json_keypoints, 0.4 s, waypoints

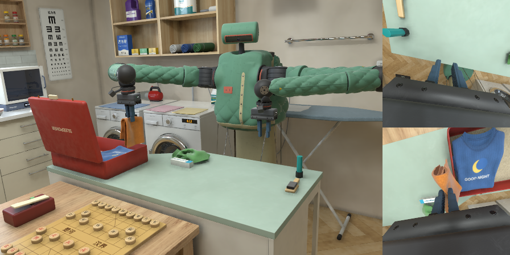R 807 -201 1058, 0 1 -100, 3 -100 -1, 9. L 494 328 965, 1 1 -100, 0 -100 -1, 27. Base. Camera 1869 916 1375, -79 -57 -24, -58 82 -5
{"right": {"points": [807.2, -201.7, 1177.6, 806.4, -186.0, 1057.7, 807.2, -215.4, 1057.5]}, "left": {"points": [492.7, 327.5, 1084.8, 493.7, 304.7, 964.6, 493.8, 351.8, 964.9]}, "base": [0.0, 0.0, 0.000]}

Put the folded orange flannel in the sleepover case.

{"right": {"points": [852.1, -358.9, 1174.3, 851.8, -346.0, 1054.3, 852.2, -371.9, 1054.4]}, "left": {"points": [492.8, 327.4, 1084.4, 493.8, 304.6, 964.2, 493.9, 351.7, 964.6]}}
